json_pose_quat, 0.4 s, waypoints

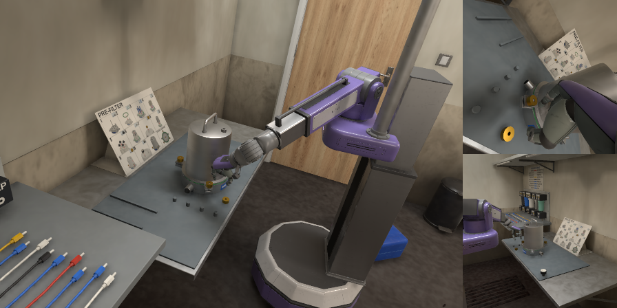R 505 362 822, -5 -29 -96, 98 -22 1, 24, tips 15 18 122, 15 76 123, 6 36 87, -8 31 78, -18 32 70. Base. Camera 324 1434 1555, 13 -86 -49, -97 -22 14
{"arm": {"position": [0.505, 0.362, 0.822], "rotation": [0.098, 0.772, 0.618, -0.113], "gripper": 0.024, "thumb": [0.015, 0.018, 0.122], "index": [0.015, 0.076, 0.123], "middle": [0.006, 0.036, 0.087], "ring": [-0.008, 0.031, 0.078], "little": [-0.018, 0.032, 0.070]}, "base": [0.000, 0.000, 0.000]}

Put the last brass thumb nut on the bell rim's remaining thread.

{"arm": {"position": [0.480, 0.352, 0.783], "rotation": [0.009, 0.923, 0.385, -0.021], "index": [0.014, 0.077, 0.123]}}
